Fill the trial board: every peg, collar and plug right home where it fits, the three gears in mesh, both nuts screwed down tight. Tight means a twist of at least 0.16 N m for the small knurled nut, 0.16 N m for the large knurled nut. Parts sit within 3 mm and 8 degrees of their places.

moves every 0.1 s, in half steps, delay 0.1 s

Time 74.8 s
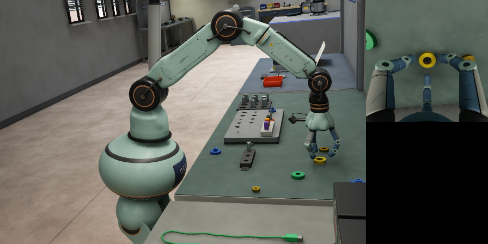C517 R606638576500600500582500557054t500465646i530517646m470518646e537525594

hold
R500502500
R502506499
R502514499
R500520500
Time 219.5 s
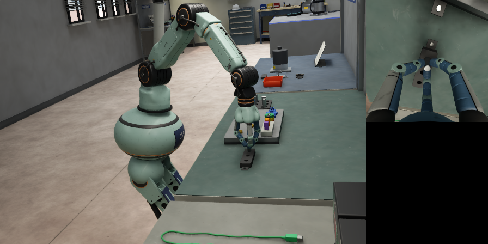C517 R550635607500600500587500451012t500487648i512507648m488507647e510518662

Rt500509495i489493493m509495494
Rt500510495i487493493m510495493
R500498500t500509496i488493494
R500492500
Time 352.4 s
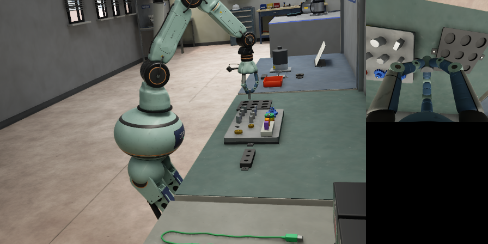C517 R572618745500600500568500573012t500486646i513506646m488507647e510498723

R488500464500536500500
R488498464500536500500
R486498463498538501500
R488500464497538500500
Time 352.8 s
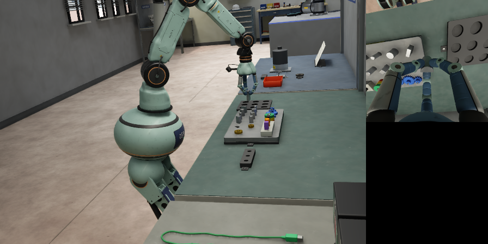C517 R569618736500600500587500548012t500486646i513507646m488507647e507497720

R488500464499536498500
R488500464500536500500
R488500464500538500500
R489500466498536501500
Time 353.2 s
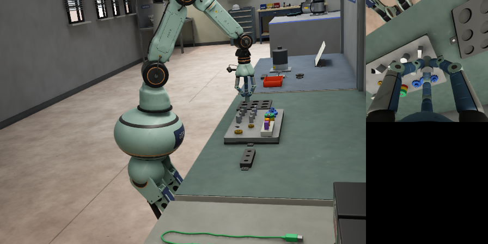C517 R567618729501600500597499525012t500486646i513507646m488507647e505495717

R488498464498536501500
R488498464500538500500
R488500464500538500500
R488500464498536501500
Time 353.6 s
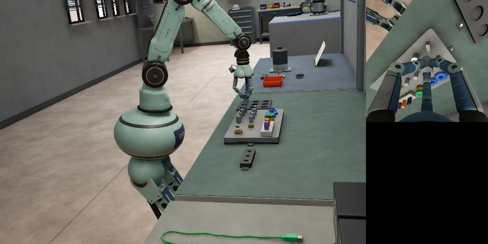C517 R564618720500600500600500494012t500486646i513507646m488507647e503494715

R489500466498536501500
R489500466499536498500
R488498464499538498500
R488498464500538500500
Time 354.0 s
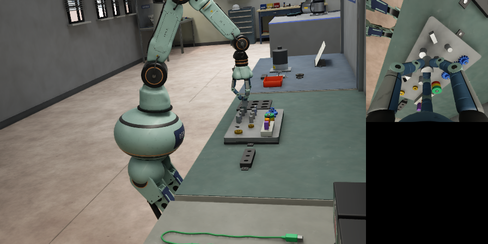C517 R561618713500600500595499469012t500486646i513507646m488507647e500493712

R488500464500536500500
R488500464498536501500
R488500464498538501500
R488500464500538500500
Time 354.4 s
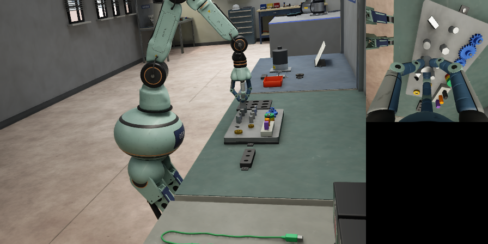C517 R559618705500600500583500444012t500486646i513507646m488507647e499492710

R489500466500536500500
R489498466498536501500
R488498464497536500500
R488500464499536498500
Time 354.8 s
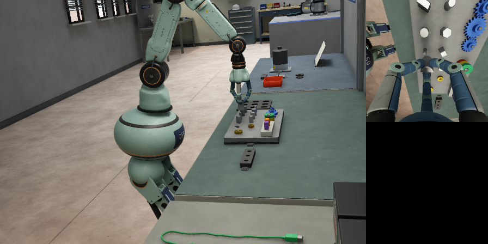C517 R556617697500600499564499423012t500486646i513507646m488507647e497492708

R488500464500538500500
R488500464500538500500
R488500464498536501500
R488500464498536501500
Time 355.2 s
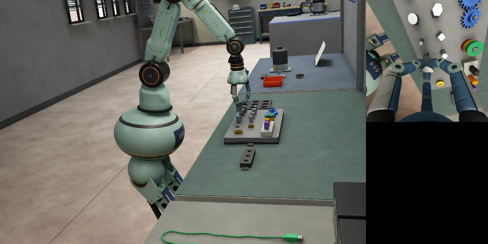C517 R553618690500600500540500408012t500486646i512507646m488507647e496492706

R489500466500538500500
R488498464500538500500
R488498464498536501500
R489502466497536500500
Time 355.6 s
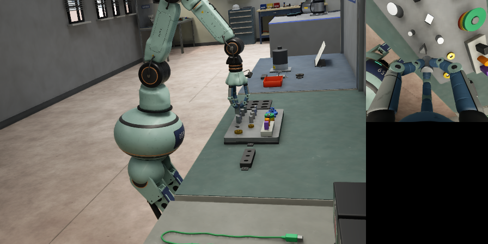C517 R551617682500600500513500401012t500486646i512507646m488507647e495492704

R490506467499534498500
R491518472500528500500
R493530480500520500500
R497536490498512501500
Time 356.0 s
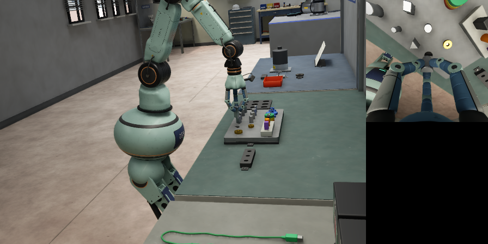C517 R548622675500600500490500400012t500486646i512507646m488507647e497493701

R499534496
R500524500
R500510500
hold
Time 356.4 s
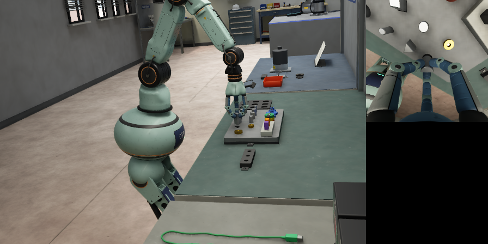C517 R548627675499600499489499401012t500486646i512507646m488507647e501495699

R500500500
R500500500502500499500
hold
hold
R500500500
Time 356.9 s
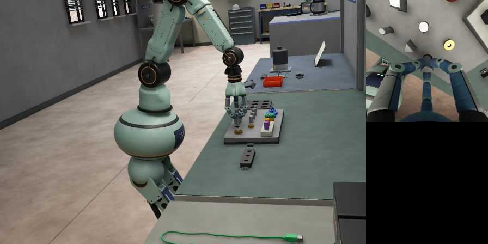C517 R548627675500600500489500401012t500486646i512507646m488507647e501495699

R500504500500498500500
R499510498500496500500t499511494i486495493m516493491
R499512498500496500500
R499512498
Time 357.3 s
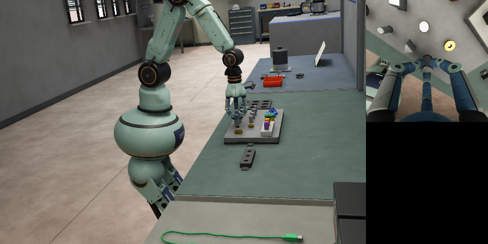C517 R548629675500600500491500400012t500486645i512507646m488507647e502496698

R500510500
R500510500
R500512500
R500512500
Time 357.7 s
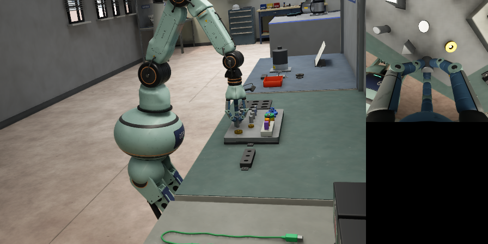C517 R548631675500600500491500400012t500487645i512507646m488507647e504497698

R500510500t499509495m516491491
R500512500
R500512500
R501510502
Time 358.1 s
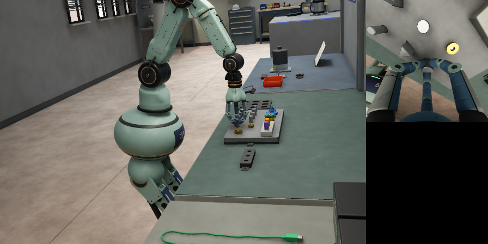C517 R548633675500600500491500400012t500486645i512507646m488507647e506498697

R500506503
R500504500
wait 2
R500502500t499508496i488495494m514494492
Rt500504498i495498498m506497497
Rt500499500i501500500m499500500
Rt500497500i502501500m498501500
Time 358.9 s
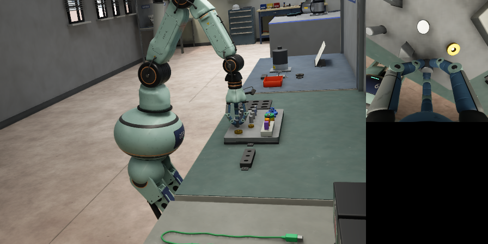C517 R548634675500600500491500400015t500485645i513507646m486507647e506498697

Rt500495500i504503500m496502500
R500500500t500492501i506504500m493504500
Rt500495501m494504500
R500498500t500497501m497503500
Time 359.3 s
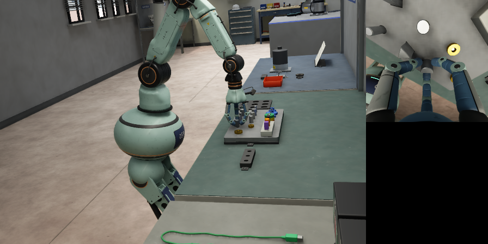C517 R548634675500600500491500400028t500478646i519511646m480511647e506498696

R500496500
R500488500t500488500i511506500m490506500
R500476500t500485500i513508500m487507500
R500462500
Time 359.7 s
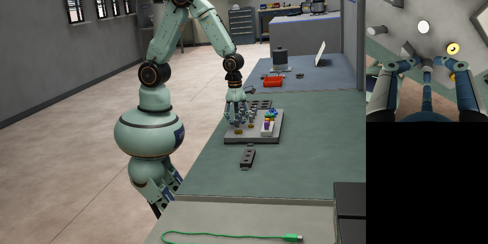C517 R548631675500600500491500400047t500468647i527515646m473516647e504497698

R500448500t500494500i506504500
R500440500
R500438500
R500444500
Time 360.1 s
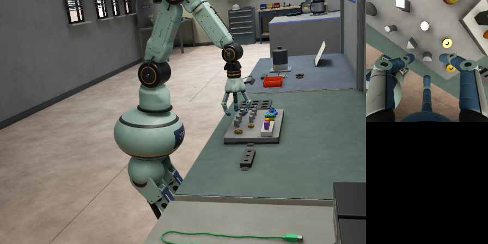C517 R548617675500600500491500400059t500462647i532519646m467519647e496492702

R500454500
R500470500
R502486499
R502494499
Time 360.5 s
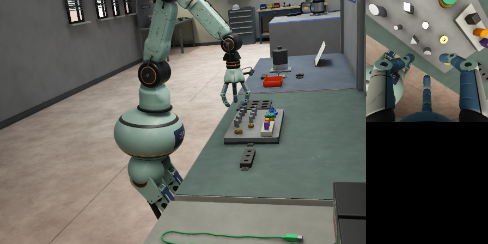C517 R548612675500600500491500400060t500462647i532519646m467519647e491490704

hold
hold
hold
hold
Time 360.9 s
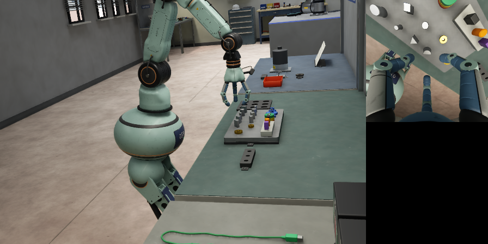C517 R548611675500600500491500400060t500462647i532519646m467519647e491490704

hold
hold
hold
hold
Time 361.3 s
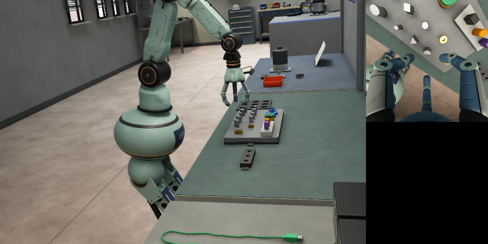C517 R548611675500600500491500400060t500462647i532519646m467519647e491490704

done
